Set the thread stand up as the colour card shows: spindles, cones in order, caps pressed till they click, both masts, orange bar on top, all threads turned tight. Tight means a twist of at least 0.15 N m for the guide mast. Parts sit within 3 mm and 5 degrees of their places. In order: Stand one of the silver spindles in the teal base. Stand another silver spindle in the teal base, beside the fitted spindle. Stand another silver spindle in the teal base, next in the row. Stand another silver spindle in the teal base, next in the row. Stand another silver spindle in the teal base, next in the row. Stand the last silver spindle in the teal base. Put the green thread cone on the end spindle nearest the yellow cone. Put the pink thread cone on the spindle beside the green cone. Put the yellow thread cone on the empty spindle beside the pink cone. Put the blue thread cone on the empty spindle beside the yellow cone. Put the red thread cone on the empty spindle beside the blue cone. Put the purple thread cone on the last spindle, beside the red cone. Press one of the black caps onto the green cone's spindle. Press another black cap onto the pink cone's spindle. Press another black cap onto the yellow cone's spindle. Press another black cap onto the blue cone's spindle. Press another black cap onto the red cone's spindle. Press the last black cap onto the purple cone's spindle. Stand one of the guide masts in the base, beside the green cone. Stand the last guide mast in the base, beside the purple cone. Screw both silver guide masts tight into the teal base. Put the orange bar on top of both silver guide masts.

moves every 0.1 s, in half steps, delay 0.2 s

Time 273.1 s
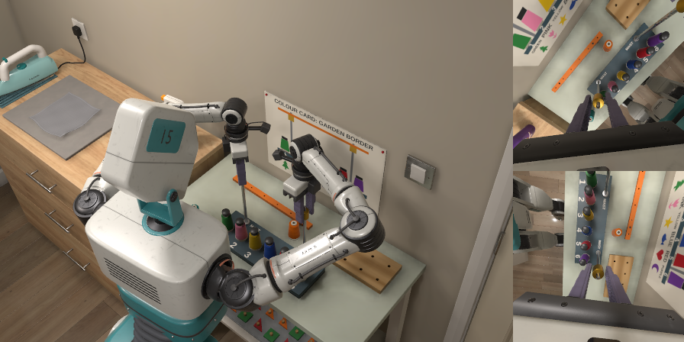C545 R513831535500600500569500573034e541763466 L467831576500600500512500401034e394779589

R501436503 L500434500
R503424499500498500540 L500420500500498500503
R506438496500488500540 L503432503500490500500e508462486
R511460494500476500540 L506454507500480500500e506460485
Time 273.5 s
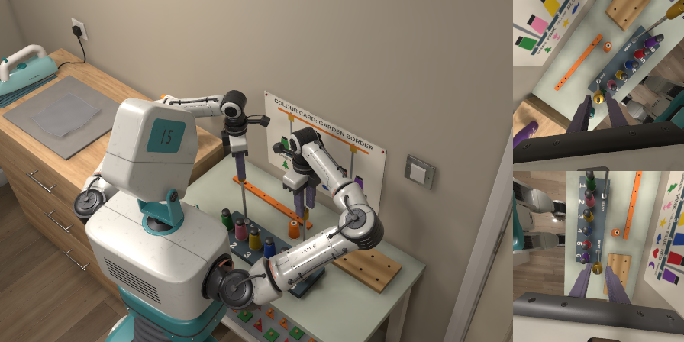C545 R514823536500600500570500572034e540760466 L467823576500600500513500401034e395775588

R519478490499466497540 L512486513500468500500e503470488
R522488488499460497533 L516512519500456500500e505486493
R524494488498456499500 L517530522500450500500e507502499
R524496488498454499500 L517538522500448500500
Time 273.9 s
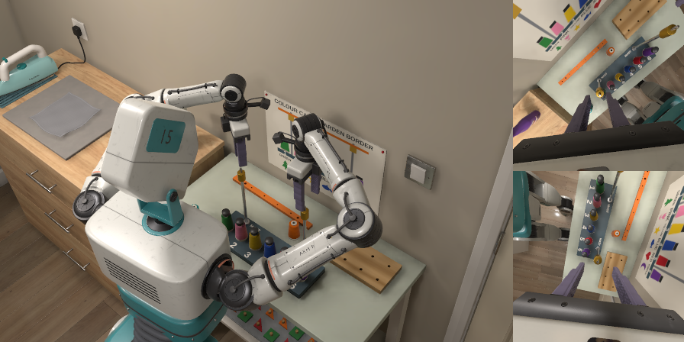C545 R516813534501600500556500583075e539758464 L468812578500600500527500404037e397767585

R525496486499454497500 L517540522500446500500
R523496486499456497500 L517540522500446500500
R522496488499456497500e504504484 L517540522500448500500
R524496488501454498500 L516542524501448498500
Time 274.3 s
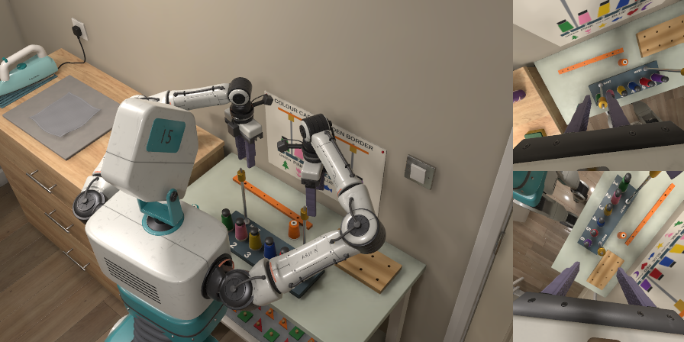C545 R521811531502600500525500597089e541760461 L472820583500600500563500422037e399769585

R524496488501454498500 L516540524501448498500e506512500
R522496488499456497500 L517540522499446497500e511510500
R522494488499456497500 L520538521499446497500
R524494488501456498500 L519540523501448498500
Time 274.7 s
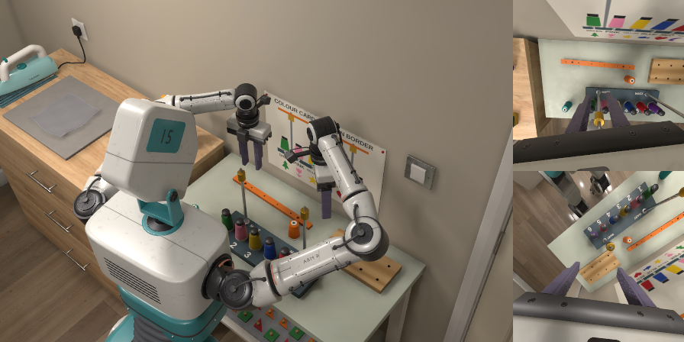C545 R527810528504600501490499600089e543762457 L476829588500600500589500454037e401772585

R524496488501454498500 L517540522501448498500
R522496488501454498500 L517540522501446498500
R522496488501456498500 L517540522502446496500
R524496488501456498500 L519540523502448496500
